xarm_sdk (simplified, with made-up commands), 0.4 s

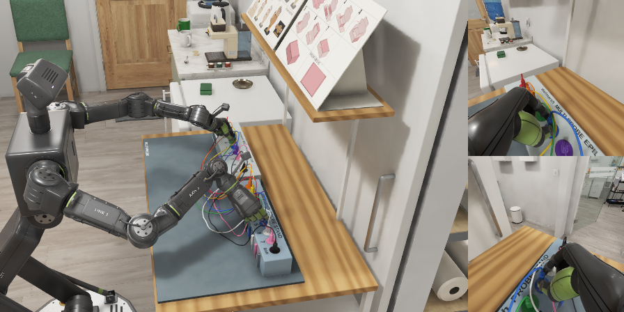R 704 -270 118, 55 15 -82, 26 -97 0, 0, tips 15 37 124, 17 58 126, 7 45 63, -10 43 56, -22 42 51. L 702 223 117, 55 -15 -82, -26 -97 1, 0, tips 15 -35 124, 16 -57 126, 7 -45 63, -10 -43 55, -22 -42 50. Base. Camera 342 -1471 1148, 18 82 -54, 98 -20 2
right.set_servo_cartesian([704.4, -269.8, 118.1, -179.9, -35.1, 14.9])
right.set_gripper_position(0)
right.move_thumb(15.2, 36.8, 123.8)
right.move_index(17.3, 58.4, 125.6)
right.move_middle(6.8, 44.9, 62.5)
right.move_ring(-10.5, 42.8, 55.7)
right.move_little(-22.1, 42.1, 50.8)
left.set_servo_cartesian([702.2, 223.3, 117.2, 179.6, -34.7, -14.9])
left.set_gripper_position(4)
left.move_thumb(15.5, -35.4, 123.8)
left.move_index(16.5, -57.0, 125.8)
left.move_middle(6.8, -44.8, 62.6)
left.move_ring(-9.8, -42.8, 55.4)
left.move_little(-22.0, -41.5, 50.3)
base.move(0.0, 0.0, 0.0)

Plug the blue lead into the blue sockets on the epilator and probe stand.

right.set_servo_cartesian([704.2, -269.4, 105.9, -179.9, -35.0, 15.0])
right.set_gripper_position(5)
right.move_thumb(16.8, 49.5, 119.3)
right.move_index(18.7, 44.4, 120.6)
right.move_middle(6.8, 45.0, 62.5)
right.move_ring(-10.7, 43.1, 55.4)
right.move_little(-21.5, 41.8, 50.3)
left.set_servo_cartesian([703.3, 222.0, 109.7, 179.7, -34.8, -14.9])
left.set_gripper_position(0)
left.move_thumb(16.6, -48.1, 119.5)
left.move_index(18.8, -42.3, 119.9)
left.move_middle(6.8, -44.8, 62.5)
left.move_ring(-9.9, -43.0, 55.3)
left.move_little(-21.5, -41.5, 50.7)
